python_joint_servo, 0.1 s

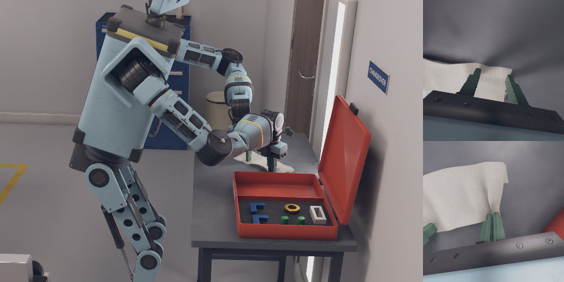R joints 64 14 -57 81 -137 91 7, 520 -63 14, 11 9 -99, 69 -72 1, 3. L joints 95 17 -108 101 -113 78 -47, 415 56 19, 10 10 -99, -69 73 0, 52. Torso joints 470. Base. Camera 231 -2024 887, 3 93 -36, 100 -1 4
right.servo_j([1.123, 0.242, -0.995, 1.421, -2.386, 1.588, 0.123])
right.gripper.move(0.003)
left.servo_j([1.662, 0.301, -1.877, 1.758, -1.972, 1.355, -0.819])
left.gripper.move(0.052)
torso.move(0.470)
base.move(0.000, 0.000, 0.000)

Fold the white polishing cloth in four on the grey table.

right.servo_j([1.121, 0.242, -0.995, 1.416, -2.387, 1.582, 0.121])
right.gripper.move(0.002)
left.servo_j([1.663, 0.292, -1.896, 1.741, -1.972, 1.334, -0.818])
